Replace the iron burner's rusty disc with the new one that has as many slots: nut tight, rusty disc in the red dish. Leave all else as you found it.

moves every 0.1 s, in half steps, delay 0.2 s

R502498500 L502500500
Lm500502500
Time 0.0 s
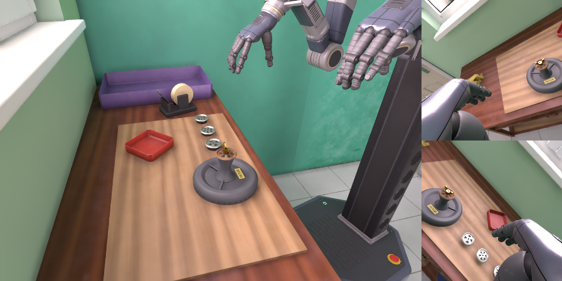C533 R531561442500600500412500453096t515488623i521606624m504606625r487607622l472604602e599565483 L570543369500600500589500547096t515512623i521394624m504394625r487393622l472396602e617541432

Li498500500m500519499r500511501l500502501
Li496500500m500544485r500542494l502524507
Li495500500m501554462r502563467l506554496
Lm502539457r503549448l507560468
Li498500500m502516470l505537455
Lm501504488l501510466
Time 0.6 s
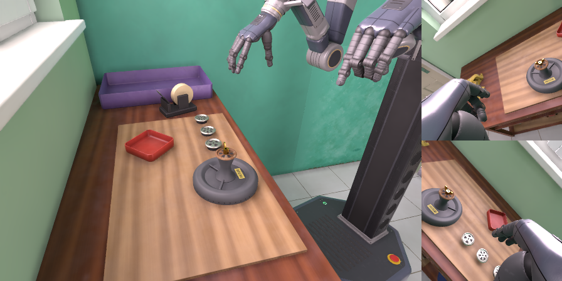C533 R531561442500600500412500453096t515488623i521606624m504606625r487607622l472604602e599565483 L570543369501600500589500547073t515512623i516396624m505452590r489458589l477452596e617541432

Lm500501494l500500486
Lm500500496r500500498l500498495
Lm500500497r500499496l500499497
Ri501500500r500489501l500498501
Ri502500500m501500500r500458494l502476507 Lr500500498
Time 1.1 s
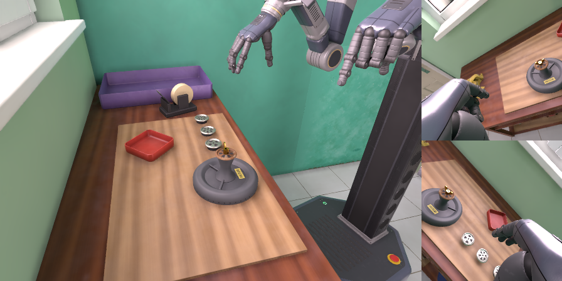C533 R531561442500600500412500453096t515488623i521606624m504606625r487607622l472604602e599565483 L570543369501600500589500547072t515512623i515394624m506456575r490460569l478461561e617541432

Ri502500500m502500500r502437467l506446496
Rm502500500r503451448l507440468
Rl505463455
Rl501490466
Rl500500486
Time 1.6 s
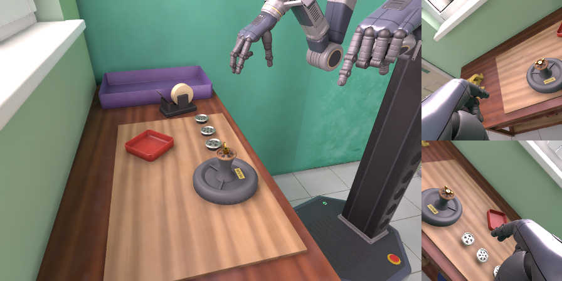C533 R531561442500600500412500453096t515488623i523606624m506606625r490540574l479538576e599565483 L570543369501600500589500547072t515512623i515394624m506456575r490460567l478461560e617541432

Rr500500498l500502495
Rr500501496l500501497 B504499500
B516498500
Rr500500498 B529496500
Rr500500499 L493502495 B537494500
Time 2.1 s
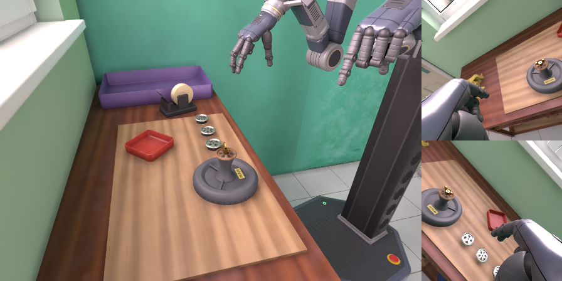C533 R530560441500600500412500453096t515488623i523606624m506606625r490540567l478539560e596565482 L569543369500600500589500546072t515512623i515394624m506456575r490460567l478461560e615541431

B537494500
B531495500
B517497500
R518492505
hold
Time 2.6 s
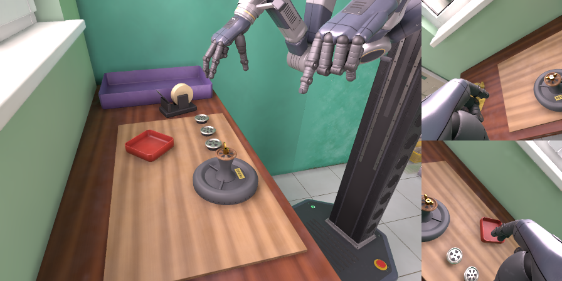C533 R510562435501600500412501453096t515488623i523606624m506606625r490540566l478539560e580565477 L549544362501600500588499547072t515512623i515394624m506456575r490460567l478461560e599541426

hold
hold
hold
hold
hold
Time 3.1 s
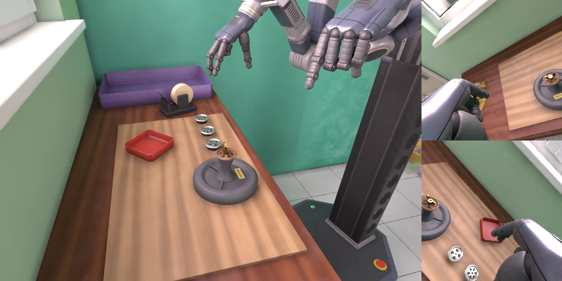C533 R513561436500600500412500453096t515488623i523606624m506606625r490540566l478539560e581565477 L552543363500600500589500546072t515512623i515394624m506456575r490460567l478461560e599541426

hold
hold
R502500500t500501500i500498501m500499500 L502500500t500499500i500501500
R488508498t500509501i500488501m500491500 L489512505500506500500t500491502i500509502
R474518500t500512501i500486501m500488500 L476524511500512502500t500488501i500512501
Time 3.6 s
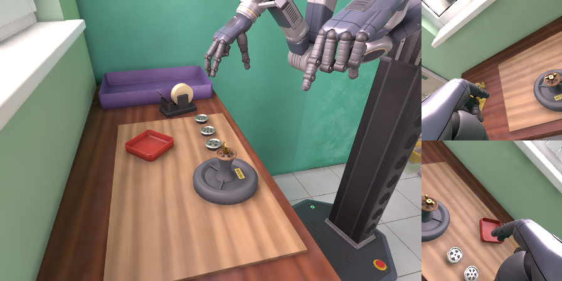C533 R513561436500600500412500453096t515488623i523605624m506606625r490540566l478539560e581565477 L552543363500600500589500546071t515512623i515395624m506456575r490460567l478461560e599541426

R457532502t500514501i501489500m500488500 L463538519500516502500t500486501i500515501
R445542504t500510500i501490499m500488500 L450552527500518500500t500489500i500512500
R435550505t500509500i500496500m500490500 L441560532500520500500t500489500i500512500
R431552504t500503500i500496500m500495500 L439564534500520500500t500489500i500512500e519514497
R431552502500500502500t500503500i500497500 L437566533500520502500t500489500i500510500e511510495
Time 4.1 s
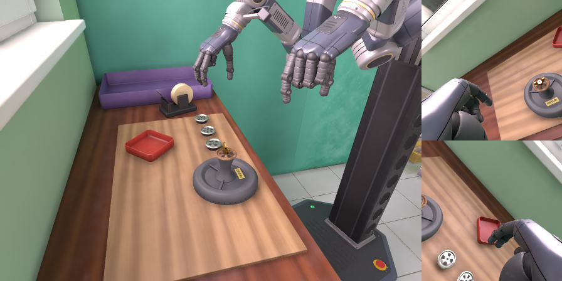C533 R500571436501600500412501453066t515506624i524586625m506587625r490540566l478539560e578565476 L540555369500600500595500533042t515493625i515416625m506456575r490460567l478461560e605545425

R437546503t500512500i499492500m500495500r500500498l501500498 L435564533502522502500t500491500i500505500e505508493
R453534503t500504500i500498500m500497500r500500499l501500499 L437564531500522502500t500497499i500505499r500500499l501500499e498506488
R469522502t500499500i500502500m500499500r500500501 L437564531500520502500t501483496i502521495m500500497r500500497l501500498
R488512500t500495500m500502500r500500501l500500501 L441562532500520502500t500499500i500502500m500500499r500500499l501500500
L445556529500518502500t501486498i501511498m500500498r500500499l500500499
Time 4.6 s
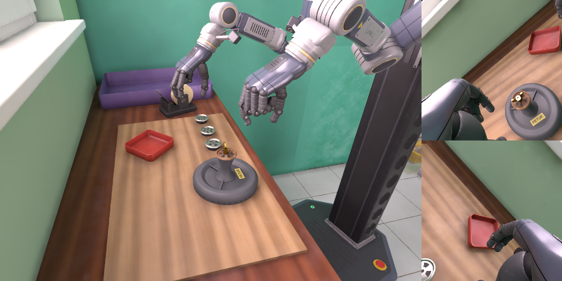C533 R485582437500600500412500453055t515513625i524582625m506583625r490540566l479539559e573563475 L522573378500600500599500513020t515479624i516432624m506456574r490460565l479461559e606547423

L456542522500516502500t499506501i498489502m500500502r500500501l500500501
L472528514500514502500
L487512506500508502500t499509501
Lt500504501
hold
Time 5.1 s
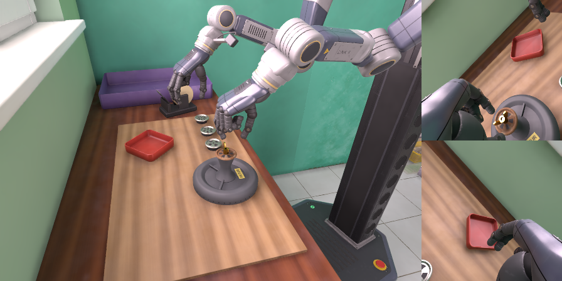C533 R484583437500600500412500453060t515510625i524584625m506584625r490540566l479539560e573564475 L512584383500600500600500500022t515479624i515427625m506456574r490460566l479461559e602547420

L502498498
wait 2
R502498498
R502496498 L504498499
hold
L504498499
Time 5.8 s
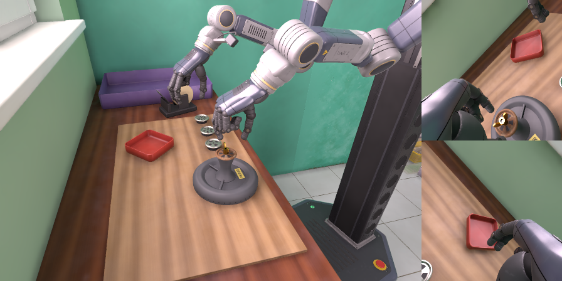C533 R484582437500600500412500453060t515510625i524584625m506584625r490540566l479539560e573563475 L512583383500600500600500500025t515481625i515426625m506456574r490460566l479461560e602547420

hold
hold
L516506504
L529514508
L537522511e534518505
L535528511e534516503
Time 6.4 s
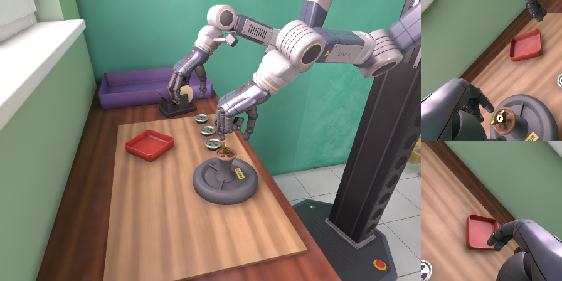C533 R484582437500600500412500453060t515510625i524584625m506584625r490540566l479539560e573563475 L514585384500600500600500500025t515481625i515426625m506456575r490460566l479461560e606549420

L523528505
L510524499
L502514500
hold
hold
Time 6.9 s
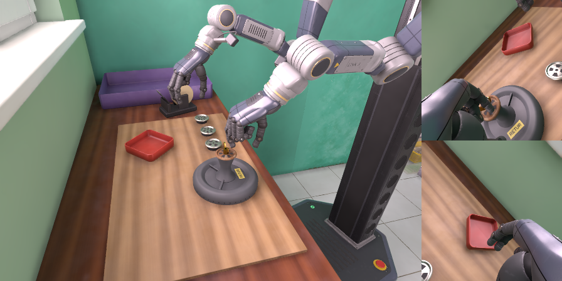C533 R484582437500600500412500453060t515510625i524584625m506584625r490540566l479539560e573563475 L519591385500600500600500500025t515481625i515426625m506456575r490460566l479461560e612552420

hold
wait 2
L491500507
L478500513
L471500508
L470500500i500498500
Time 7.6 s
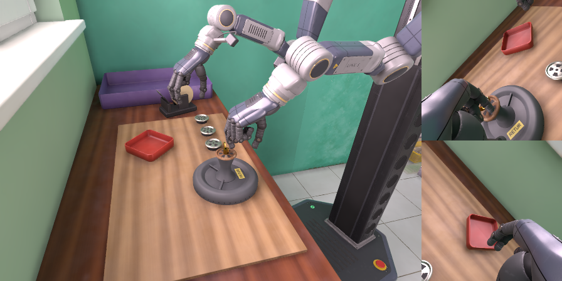C533 R485582437500600500412500453060t515510625i524584625m506584625r490540566l479539560e573563475 L517591386500600500600500500024t515481625i515427625m506456574r490460566l479461560e610551420

L474500484
L481498475
L495498467
R504498499 L507498467i500498501
L518498470e497502493
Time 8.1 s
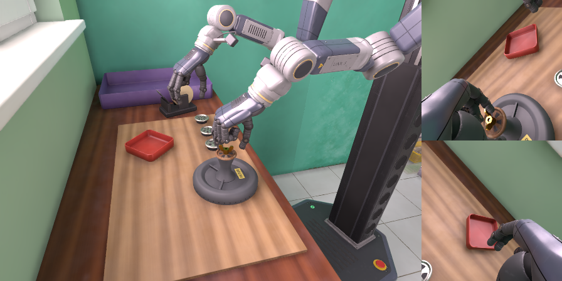C533 R484582437500600500412500453060t515510625i524584625m506584625r490540566l479539560e572563475 L510592384500600500600500500024t515481625i515427625m506456574r490460566l479461560e603549418

L527498478e506506499
L534498491e516510500
L536498499i500503499
L535498513i500504499
L527498524i500505499
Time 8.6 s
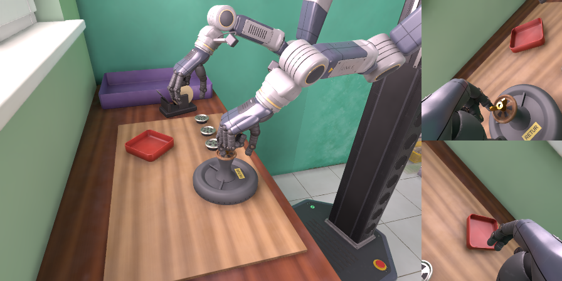C533 R484582437500600500412500453060t515510625i524584625m506584625r490540566l479539560e573563475 L516591378500600500600500500026t515481625i515422626m506456575r490460566l479461560e607551418

L514498532
L501500535i500504500
L487500533i501503500
L476500527
L470500512
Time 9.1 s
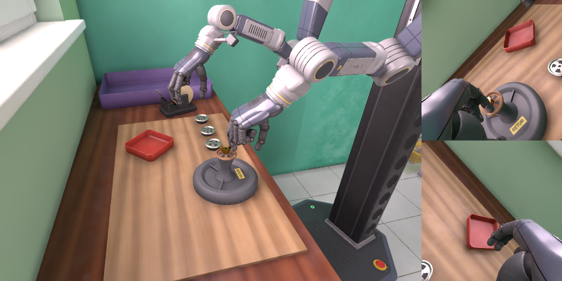C533 R485582437500600500412500453060t515510625i524584625m506584625r490540566l479539560e573563475 L519591385500600500600500500024t515481625i514427625m506457574r490460566l479461560e612552420

L468500499
L472500486i500497501
L477500477e467484493
L490498468i499496500e473488492
L503498466
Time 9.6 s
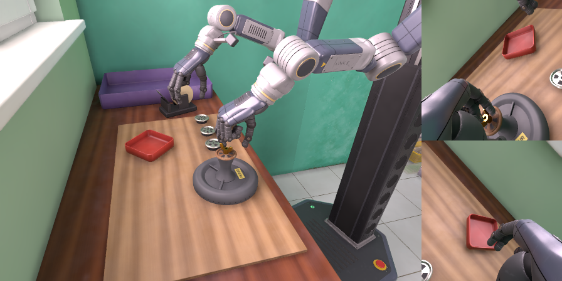C533 R484582437500600500412500453060t515510625i524584625m506584625r490540566l479539560e573563475 L511591386500600500600500500023t515481625i516428626m506456574r490460566l479461560e604549419

L517498468
L526498475i499499500
L533498484
L535498497i500502500
L535498511i500504500
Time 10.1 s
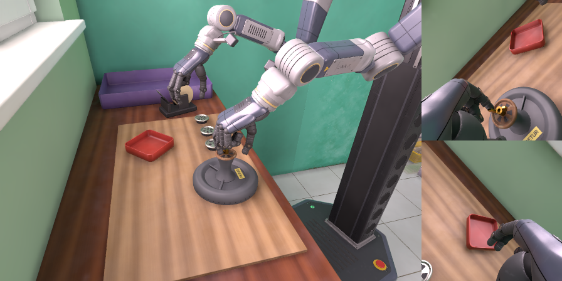C533 R484582437500600500412500453060t515510625i524584625m506584625r490540566l479539560e573564475 L514591378500600500600500500026t515481625i515423626m506456575r490460566l479461560e605550417

L529498522
L518498531i501505500
L507500535i501505499
L491500533i501505499e496490514
L478500527
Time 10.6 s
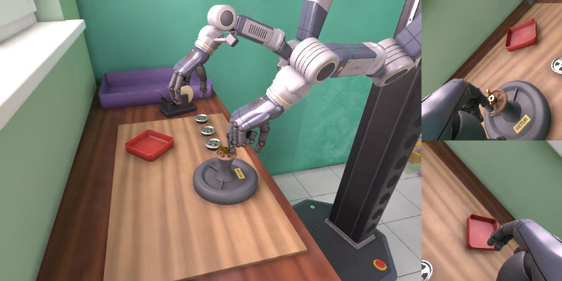C533 R485582437500600500412500453060t515510625i524584625m506584625r490540566l479539560e573564475 L520591383500600500600500500025t515481625i514425626m506456574r490460566l479461560e612553419

L469500516
L467500503i501499501
L471500490i500497501
L477500479i500496501
L488498470i499496500
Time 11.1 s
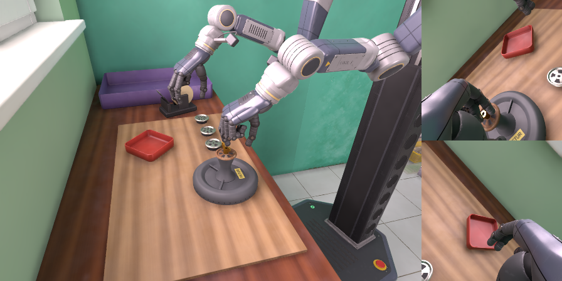C533 R485582437500600500412500453060t515510625i524584625m506584625r490540566l479539560e573563475 L513591387500600500600500500022t515481625i516430625m506456574r490460566l479461560e606549420

L499498465i499496500
L511498467
L522498473i499498500
L531498482
L535498495i500502500e520510505
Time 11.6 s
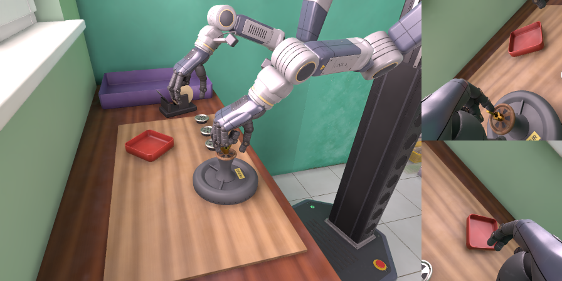C533 R484582437500600500412500453060t515510625i524584625m506584625r490540566l479539560e573563475 L512591380500600500600500500026t515481625i515423626m506456575r490460566l479461560e603549417

L535498507i500504500e525510510
L532498519e527510508
L522498529i500505499
L511500536i501505499
L495500534i501505499
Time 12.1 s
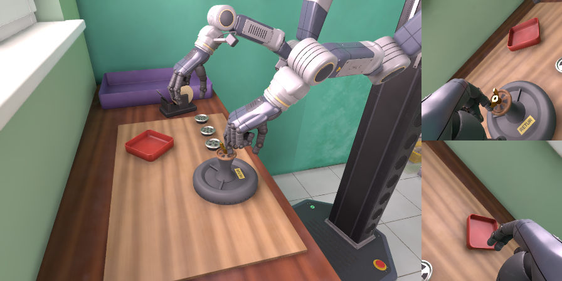C533 R485582437500600500412500453060t515510625i524584625m506584625r490540566l479539560e573563475 L520591380500600500600500500026t515481625i514423626m506456574r490460566l479461560e611552419

L482500528
L471498518
L469500508i501500501
L468500495i501498501
L475500480i500497501
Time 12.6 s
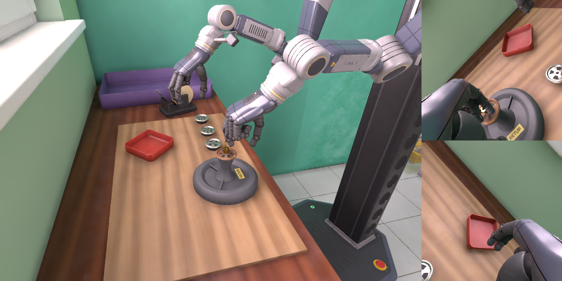C533 R485582437500600500412500453060t515510625i524584625m506584625r490540566l479539560e573563475 L516591387500600500600500500022t515481625i515430624m506457574r490460566l479461560e608550421

L484498471i499496501
L495498465
L509498467i499497500e487496492
L520498471i499498500
L529498480
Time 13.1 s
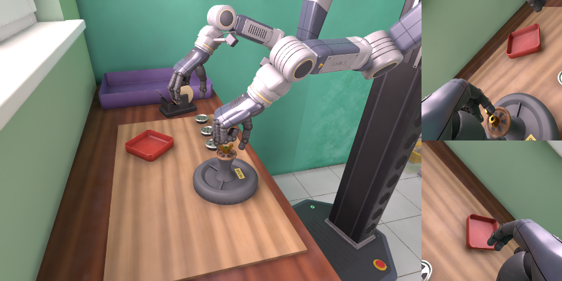C533 R484582437500600500412500453060t515510625i524584625m506584625r490540566l479539560e573563475 L511591382500600500600500500024t515481625i516426626m506456575r490460566l479461560e602548418

L534498489
L536498503i500503499
L534500515
L524500528i500504499
L513498534i500504500
